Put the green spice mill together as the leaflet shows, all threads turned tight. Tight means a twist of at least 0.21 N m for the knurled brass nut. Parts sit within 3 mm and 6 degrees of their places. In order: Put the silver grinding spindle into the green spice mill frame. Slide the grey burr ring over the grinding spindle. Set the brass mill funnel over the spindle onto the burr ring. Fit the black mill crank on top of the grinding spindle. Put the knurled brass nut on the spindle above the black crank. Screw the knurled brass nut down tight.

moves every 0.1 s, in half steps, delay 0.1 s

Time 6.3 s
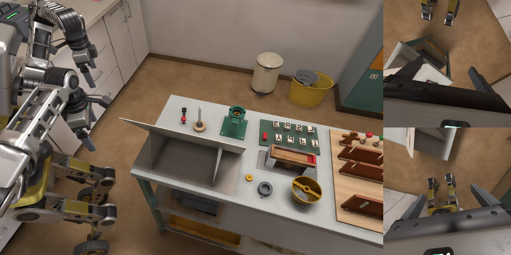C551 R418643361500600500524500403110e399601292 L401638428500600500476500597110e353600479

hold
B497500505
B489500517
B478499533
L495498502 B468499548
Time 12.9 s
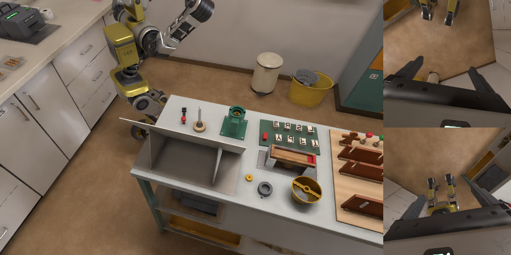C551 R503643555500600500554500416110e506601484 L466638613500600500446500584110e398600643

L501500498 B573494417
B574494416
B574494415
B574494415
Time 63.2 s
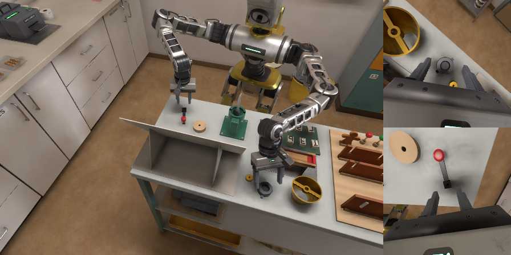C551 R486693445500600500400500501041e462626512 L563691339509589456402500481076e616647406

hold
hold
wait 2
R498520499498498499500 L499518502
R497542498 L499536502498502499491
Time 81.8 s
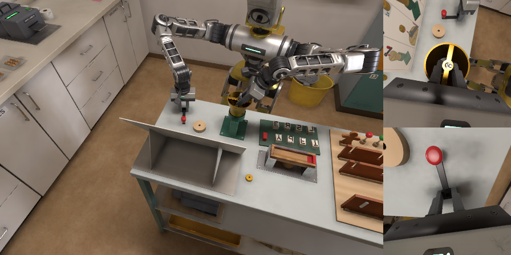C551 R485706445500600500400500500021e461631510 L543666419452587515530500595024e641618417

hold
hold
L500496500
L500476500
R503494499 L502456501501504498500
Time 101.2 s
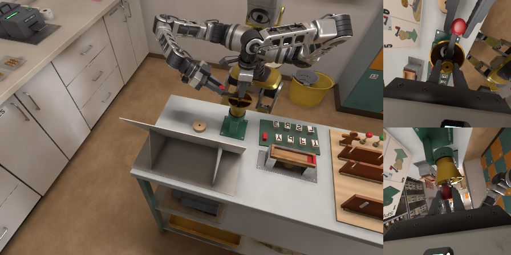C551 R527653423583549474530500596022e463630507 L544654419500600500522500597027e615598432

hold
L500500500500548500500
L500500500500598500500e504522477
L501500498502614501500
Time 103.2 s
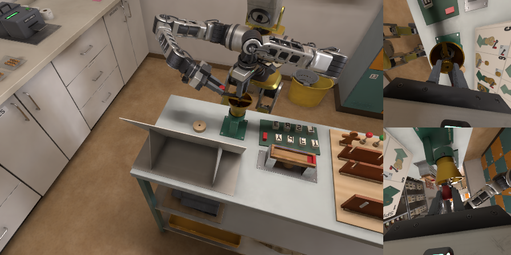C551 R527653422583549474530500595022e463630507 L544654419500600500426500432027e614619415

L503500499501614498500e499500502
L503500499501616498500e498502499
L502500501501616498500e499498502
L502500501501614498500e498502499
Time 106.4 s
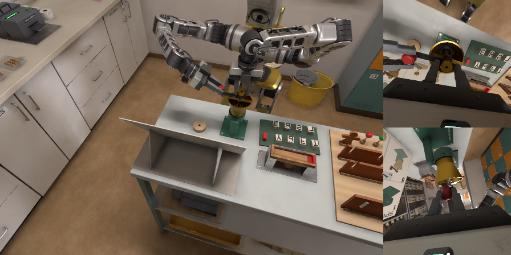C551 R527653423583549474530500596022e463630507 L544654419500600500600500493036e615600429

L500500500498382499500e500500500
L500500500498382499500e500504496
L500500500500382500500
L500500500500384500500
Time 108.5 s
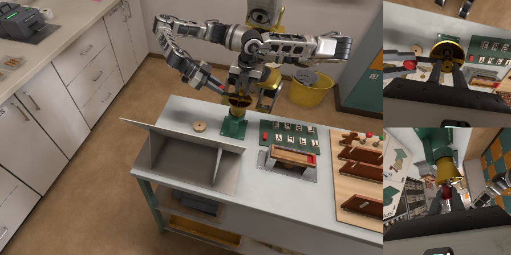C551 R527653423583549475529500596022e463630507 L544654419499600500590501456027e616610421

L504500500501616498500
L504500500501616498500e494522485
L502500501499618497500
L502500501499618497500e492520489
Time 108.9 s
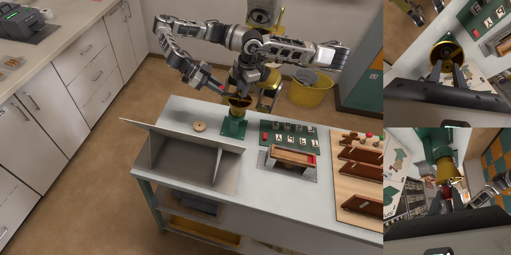C551 R527653423583549474530500596022e463630506 L544654419499600500523501403027e615615417

L503500499501616498500
L503500499501616498500e495516493
L503500499500618500500e500500500
L502500501500618500500
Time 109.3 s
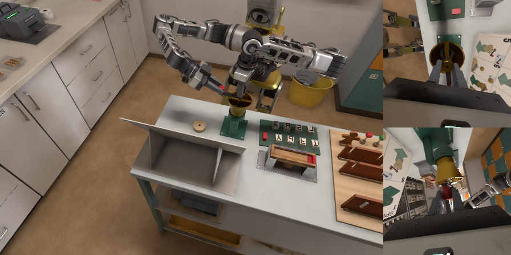C551 R527653422583549474530500595022e463630507 L544654419499600500439500421027e613620415

L502502501499616497500e499498502
L503502499499616497500e498496503
L503500499501618498500e499498502
L503500499501618498500e500500500
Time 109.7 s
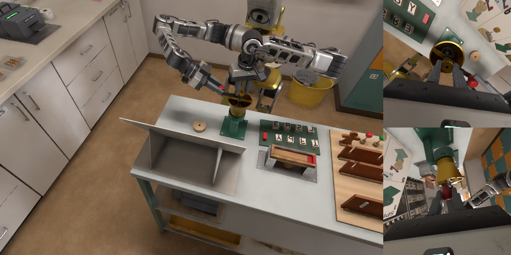C551 R527653423583549474530500595022e463630507 L544654419499600500400499497027e614620415

L503500499499616497500e499496502
L502500501498616499500e499496502
L503500499498610499510
L501500498501568498500
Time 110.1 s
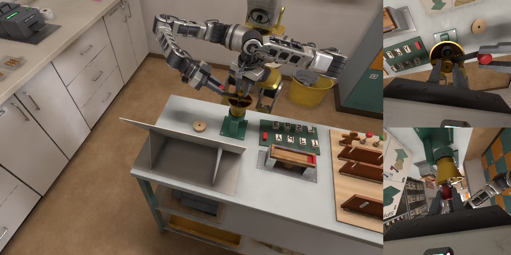C551 R527653423583549474530500595022e463630507 L544654419499600500434499576027e614620415

L500500500501524498500
hold
L499500502500492500500
L500500500500450500500e505486507
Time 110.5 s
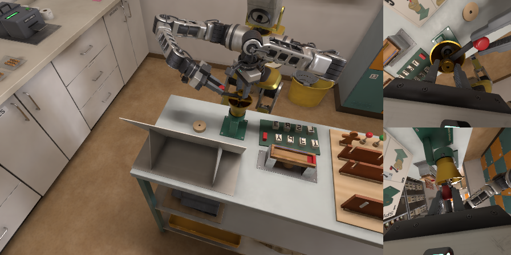C551 R527653423583549474529500596022e463630507 L545654419500600500461500592037e613621414

L500500500500406500500
L500500500498386499500e507476513
L500500500500382500500
L500500500500382500500e507476513
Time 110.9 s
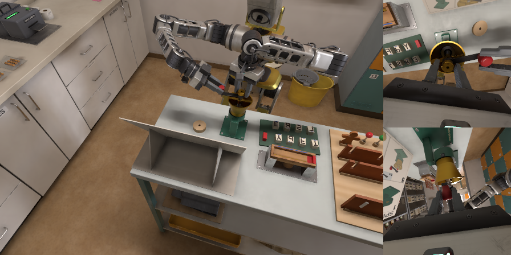C551 R527653423583549474530500596022e463630507 L544655419500600500416500555037e614618416

L500500500500382500500
L499500502498382499500e505474516
L500500500498384499500
L500500500500384500500e504474518
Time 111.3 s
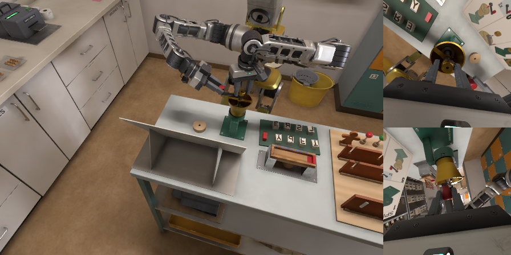C551 R527653423583549474530500596022e463630507 L544655419500600500405500469037e615612419

L500500500500382500500
L500498500500382500500e502474522
L500500500500382500500
L500500500500384500500e500474525
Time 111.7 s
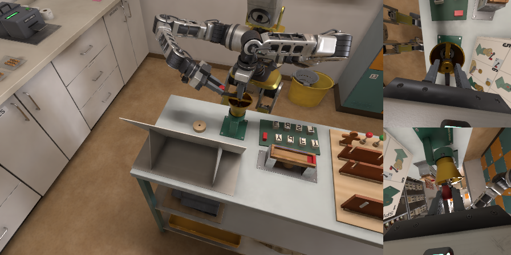C551 R527653423583549474530500596022e463630507 L544655419500600500465500406037e616607423

L500500500500384500500
L500498500498382499500e499472527
L500500500500382500500e497482517
L500500500500382500500e501494507
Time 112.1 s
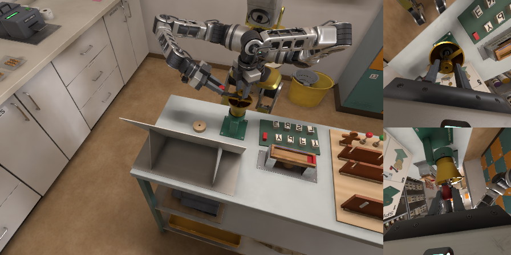C551 R527653423583549474530500596022e463630507 L544655419500600500550500414037e616601429

R500500500 L501500498500384500500e501498503
L500500500498384499500e500500500
L501500503498382499500e500504496
L502500501500382500500e502502497
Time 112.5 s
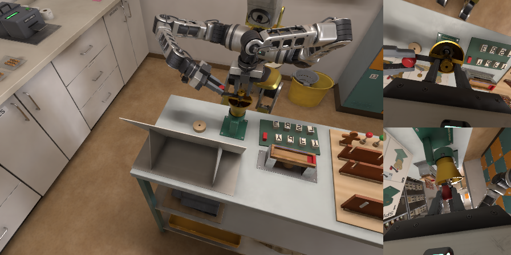C551 R527653423583549474530500596022e463630507 L544654419500600500599500485037e615600430

L501500498500382500500e501498503
L500500500500382500500e499498502
L499500502500384500500
L500500500500384500500
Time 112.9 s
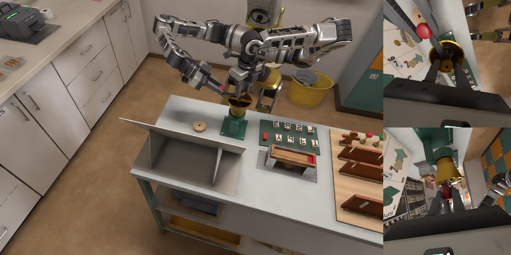C551 R527653423583549474530500596022e463630507 L544655419500600500574500568037e615600430

L500500500498390499479
L500500500498432499500
L500500500500476500500
hold
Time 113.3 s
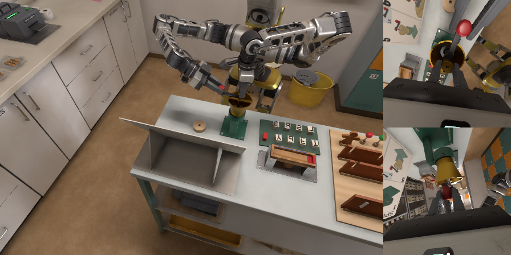C551 R527653423583549474530500596022e463630507 L544655419500600500510500600027e615597434

hold
hold
L500500500500550500500e503508490
L500500500500600500500
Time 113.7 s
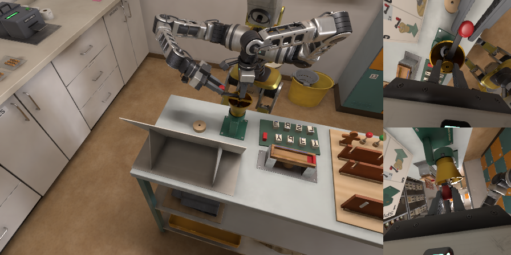C551 R527653423583549474530500596022e463630507 L544655419500600500513500599027e615597434

L500500500500616500500e507526472
L500500500502616501500
L500500500502618501500e504526472
L502500501503618499500
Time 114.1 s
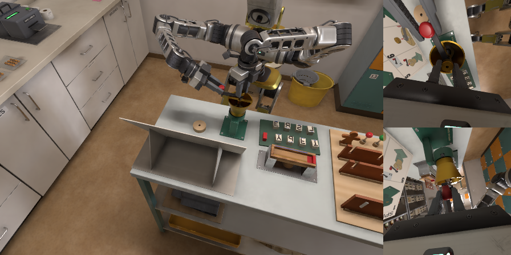C551 R527653423583549475529500596022e463630507 L544655418500600500584500554027e616602428

L501500503501618498500
L502500501501616498500e498524478
L502500501501616498500
L503500502501618498500e496524482
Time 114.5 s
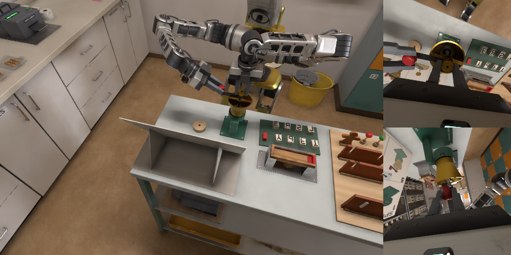C551 R527653423583549475529500596022e463630507 L544655418499600500595501469027e616608422

L503500502501618498500
L503500502501618498500e494522485
L504500500501618498500
L503500499501616498500
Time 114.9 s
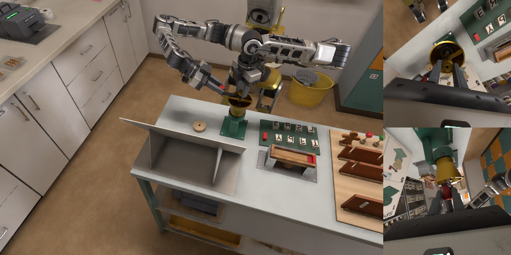C551 R527653423583549475529500596022e463630506 L544655419499600500535500406027e615613418

L503500499501616498500e492520489
L503500499499618497500
L503500502498618499500
L503500499500618500500e497508496
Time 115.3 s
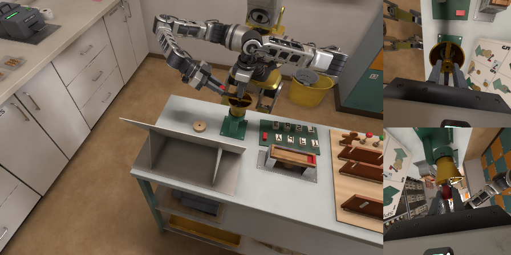C551 R527653423583549474530500595022e463630507 L544655419500600500449500414027e614618416

L503500499501618498500e502498501
L503500499499616497500e501494503
L503500499499616497500e499498502
L503500499501618498500e498502499
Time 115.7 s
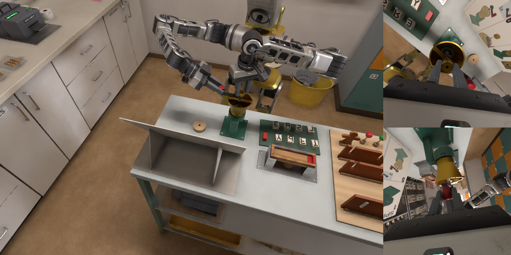C551 R527653422583549474530500595022e463630507 L544655419499600500401499485027e614620415

L503500499501618498500e499498502
L503500499498618499500
L502500501498618499500e499498502
L501500498501608498510e499496502
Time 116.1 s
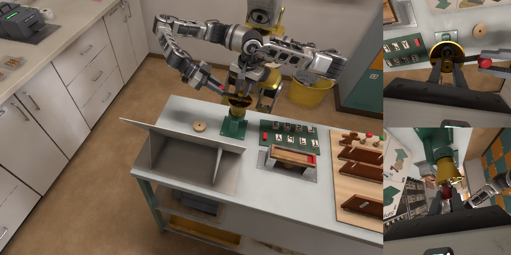C551 R527653423583549474530500595022e463630507 L544655419499600500427499568027e614621414

L500500500501568498509
hold
L500500500
L500500500498492499500
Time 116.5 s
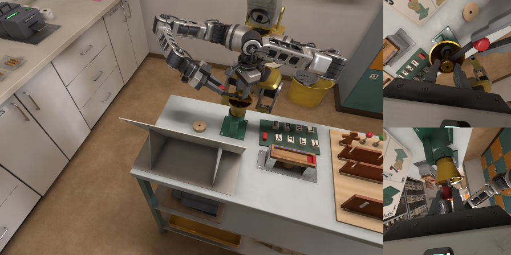C551 R527653423583549474529500596022e463630507 L544655419500600501460499592036e613621414

L500500500498450499500
L500500500500406500500e508480511
L500500500499386502500
L500498500500382500500e508476514
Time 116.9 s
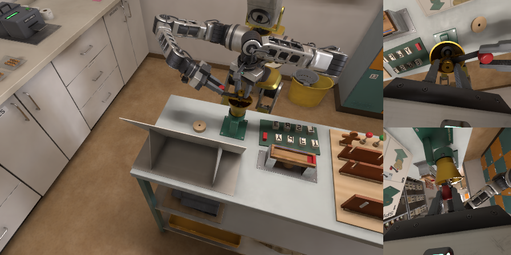C551 R527653423583549474529500596022e463630507 L544655418500600500422500563036e614619416

L500500500500382500500
L500500500498384499500e506474515
L502500501500384500500
L499500502500382500500e505476516
